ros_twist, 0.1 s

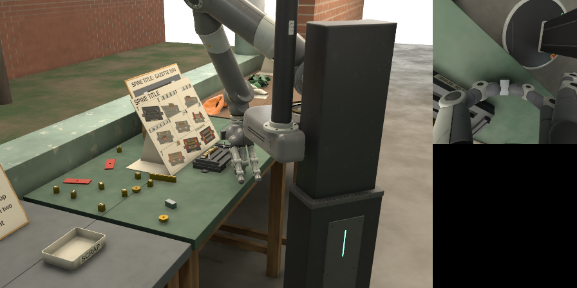R 321 113 812, -7 1 -100, -99 8 7, 13, tips 0 -20 157, 30 119 162, 0 16 160, -30 122 159. Base. Camera -1040 677 1462, 88 -31 -35, -33 -94 0

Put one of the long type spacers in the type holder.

twist: {linear: {x: -0.001, y: 0.001, z: 0.005}, angular: {x: 0.00, y: 0.00, z: 0.00}}
gripper: {position: 0.000}
thumb: {thumb_x: 0.000, thumb_y: 0.000, thumb_z: 0.000}
index: {index_x: 0.000, index_y: -0.034, index_z: 0.021}
middle: {middle_x: 0.000, middle_y: 0.000, middle_z: 0.000}
ring: {ring_x: 0.000, ring_y: -0.024, ring_z: 0.016}
cmd_vel: {linear: {x: 0.000, y: 0.000}, angular: {z: 0.00}}
